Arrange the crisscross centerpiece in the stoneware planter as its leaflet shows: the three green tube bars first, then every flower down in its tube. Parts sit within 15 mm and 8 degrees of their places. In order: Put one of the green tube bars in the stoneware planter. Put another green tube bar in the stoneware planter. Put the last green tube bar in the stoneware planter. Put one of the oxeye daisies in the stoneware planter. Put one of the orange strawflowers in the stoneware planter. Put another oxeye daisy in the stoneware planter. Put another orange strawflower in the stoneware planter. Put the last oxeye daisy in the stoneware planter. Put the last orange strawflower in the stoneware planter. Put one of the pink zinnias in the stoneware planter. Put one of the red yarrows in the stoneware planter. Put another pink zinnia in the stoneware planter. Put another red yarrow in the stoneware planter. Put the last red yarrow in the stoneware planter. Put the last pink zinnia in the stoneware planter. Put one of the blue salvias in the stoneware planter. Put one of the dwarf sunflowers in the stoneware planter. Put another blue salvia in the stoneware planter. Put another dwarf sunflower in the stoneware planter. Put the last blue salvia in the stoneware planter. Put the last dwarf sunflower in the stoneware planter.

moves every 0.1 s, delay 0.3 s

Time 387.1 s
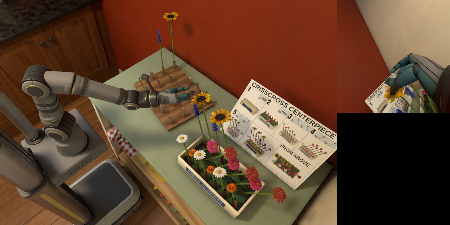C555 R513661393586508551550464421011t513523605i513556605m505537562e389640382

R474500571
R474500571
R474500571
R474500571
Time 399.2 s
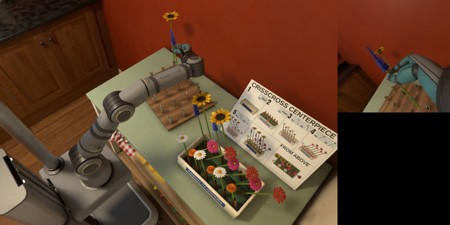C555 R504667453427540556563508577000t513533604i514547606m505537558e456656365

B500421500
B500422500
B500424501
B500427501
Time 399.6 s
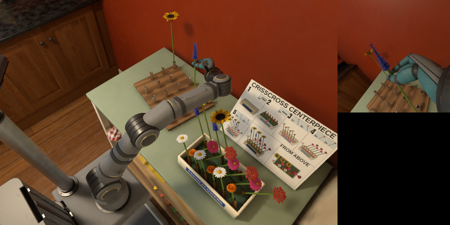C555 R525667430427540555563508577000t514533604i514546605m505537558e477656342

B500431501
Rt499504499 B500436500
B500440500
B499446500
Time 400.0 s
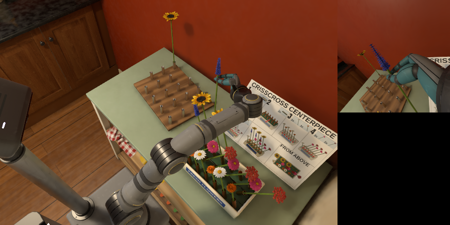C555 R546667408427540555563508578000t514533604i514546605m505537558e498656320

B499452501
B500459501
B500465500
B500473500
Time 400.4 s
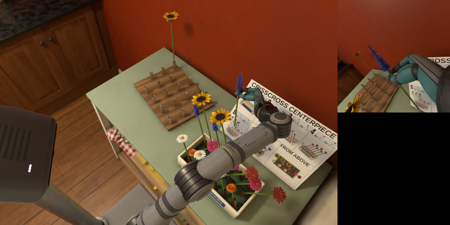C555 R562667390427540555563508578000t513533604i514546605m505537558e514656302

B500481500
B500489500
R499500502
hold
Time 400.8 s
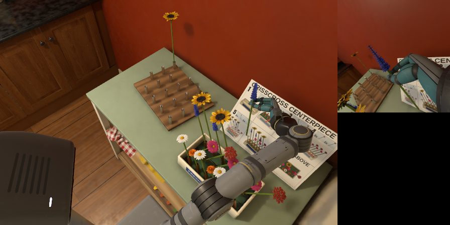C555 R572667379427540555563508578000t513534604i514546605m505537558e524656291

hold
hold
hold
R497502494499497500500
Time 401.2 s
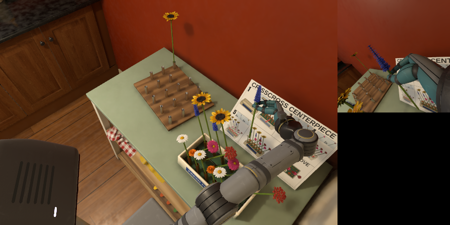C555 R573667377427540555563508578000t513534604i514546605m505537558e526656289

R492506489498493500500
R485514479496488500500
R479522472495484501500
R475531465494481501500
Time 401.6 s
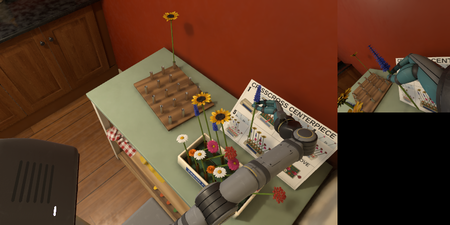C555 R573667377426540555562508578000t513534604i514546605m505537558e526656289

R473537463494479501500
R475538464494479501500
R479535468494481500500
R485529475495484500500
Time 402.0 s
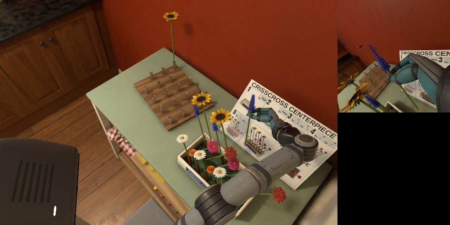C555 R567673370419542542550512586000t513534604i514546605m505537558e525655287

R491523482496488500500
R495515490497492500500
hold
hold
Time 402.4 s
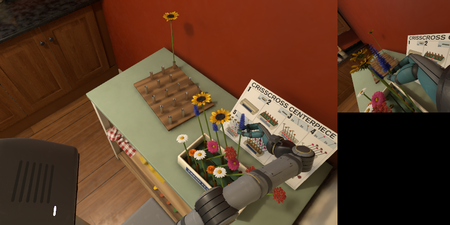C555 R560685359413543522532517593000t513534604i514546604m505537558e525654286

hold
hold
R499495501t501502500i500498500
R498490503
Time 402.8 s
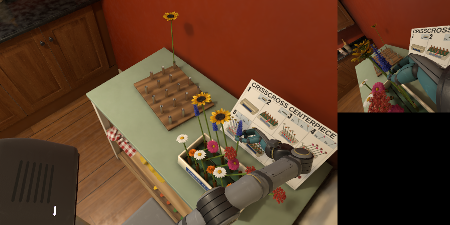C555 R559689356411544515526520595000t513534604i514545604m505537558e526656286

R497485504t500502500
R496484504t500503499
R497488503
hold
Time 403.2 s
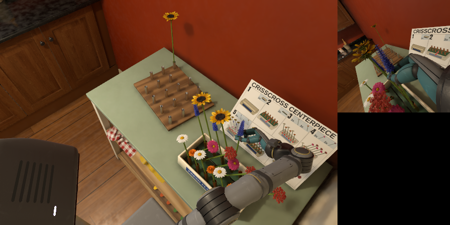C555 R558688356411544515526520595000t513535604i514545605m505537558e526655286

Ri500497499
hold
hold
R502499498
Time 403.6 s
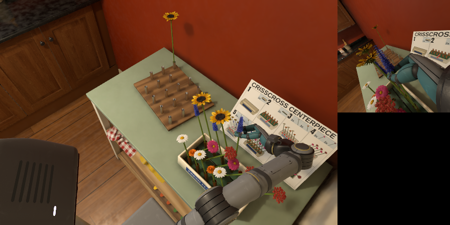C555 R557684357411544515526520595000t513535604i514545605m505537558e525655286

R504498496
R505497495
R506497495
R505497495
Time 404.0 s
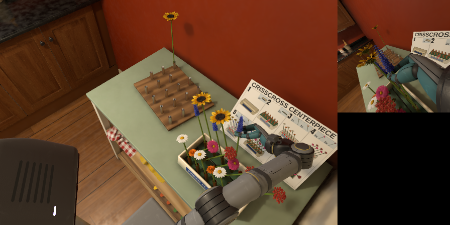C555 R557684357411544515526520595000t513535604i514545605m505537558e525655286

R505498495
R505497495
R505497495
R506497495
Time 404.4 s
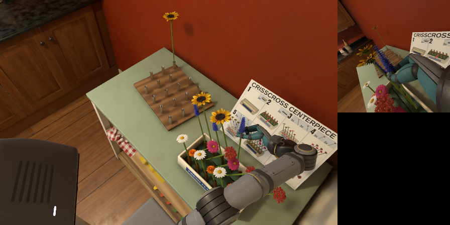C555 R559683356411544515526520595000t513535604i514545605m505537558e526655286

R505497495
R504498496
hold
hold
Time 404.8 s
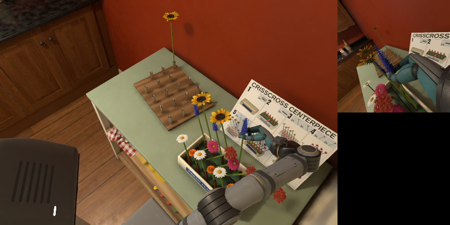C555 R560682354411544515526520595000t513535604i514545605m505537558e527656286

hold
R501503499
R502507498
R503510498
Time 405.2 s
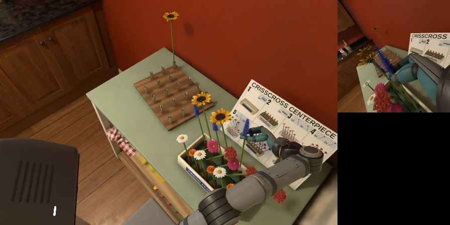C555 R561682353411544515526520595000t513535604i514545605m505537558e528656285

R503512497
R503512497
R503513497
R503512497
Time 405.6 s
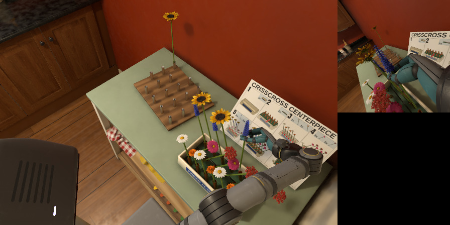C555 R562684353411544515526520595000t513535604i514545605m505537558e528656285

R502511498
R502509498
R502508498
R502507497
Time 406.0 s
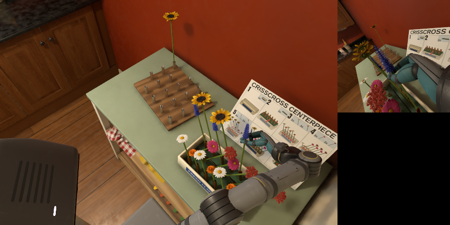C555 R563688352411544515526520595000t513535604i514545605m505537558e529657285

R502507497
R502507497
R502507498
hold
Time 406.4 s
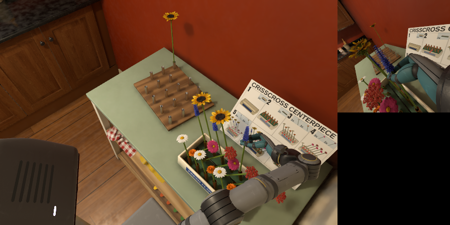C555 R563690351411544515526520595000t513535604i514545605m505537558e529657285

R501503499
hold
hold
hold
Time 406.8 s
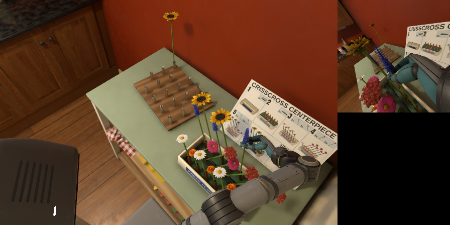C555 R564692351411544515526520595000t513535604i514545605m505537558e530658285

R496502502
R492504504500501500500
R489506506501502500500
R488507507
R487508507501503499500
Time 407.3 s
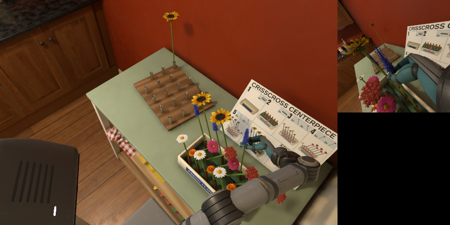C555 R563693351411544515526520595000t513535604i514545605m505537558e530658285

R487509507
R490509505500502499500
R494507502
hold
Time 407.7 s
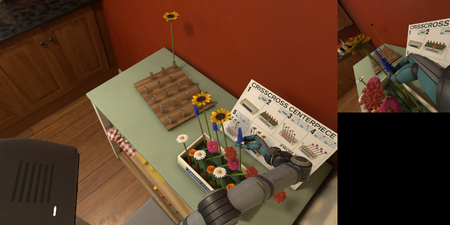C555 R560695353412544517527519594000t513535604i514545605m505537558e527656285

hold
hold
hold
hold
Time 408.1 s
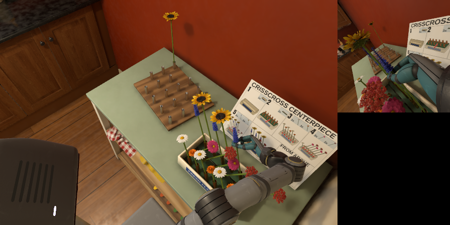C555 R557698354412544518529519594000t513535604i514545605m505537558e525654285

hold
R501504499
R501508499
R502512498
R503513497
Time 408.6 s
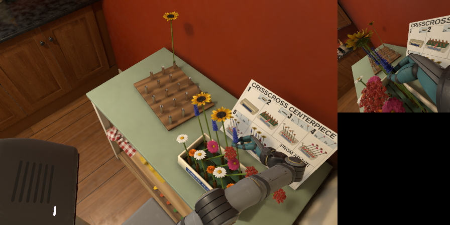C555 R557698354412544518529519594000t513535604i514545605m505537558e525654285

R503513496
R504513496
R504513496
R503512496
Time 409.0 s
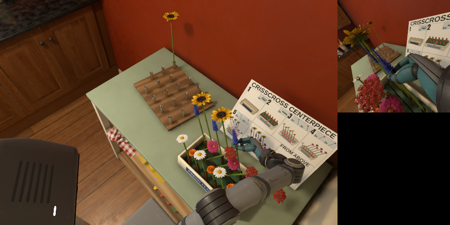C555 R558701354412544518529519594000t513535604i514545605m505537558e526655285

R502509497
hold
hold
hold
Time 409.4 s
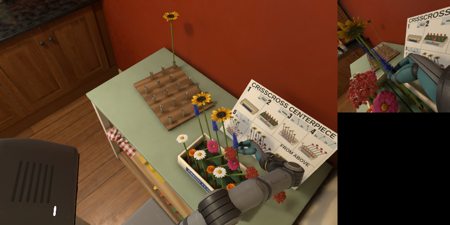C555 R559705353412544519529519594000t513535604i514545605m505537558e527656285

hold
Rt500502499i500499499
Rt500497500i500503500m500500502
Rt500492501i499507501m500499503
Rt500490501i499508501m500500504
Rm500500502
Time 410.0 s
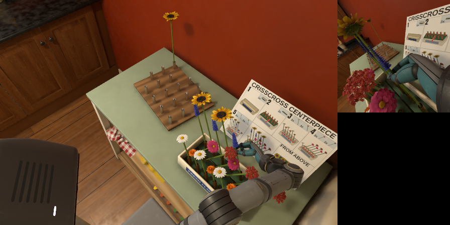C555 R559706352412544518529519594000t513535604i514545605m505537558e528656285

Rm500500502
Rm500500501
hold
R504498499
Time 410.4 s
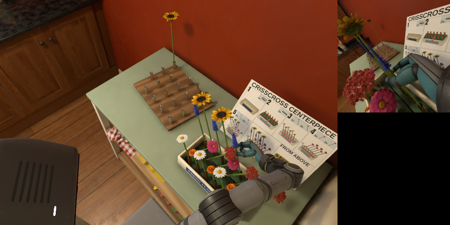C555 R559706352412544518529519594005t513526605i513552605m505537562e528656285

R511496497
R518494495
R524493494
R528491493500501500500
R532490492
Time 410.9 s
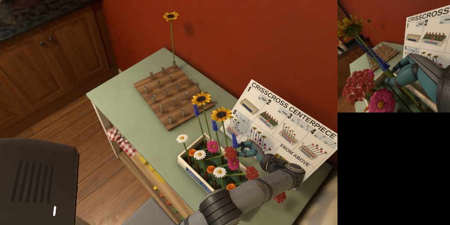C555 R560705352412544518529519594007t513525605i513553606m505537563e528657285

R532487493501502500500t500498500i500503500
R529485495502504500500
R527477499503508501500
R527466503504512501500
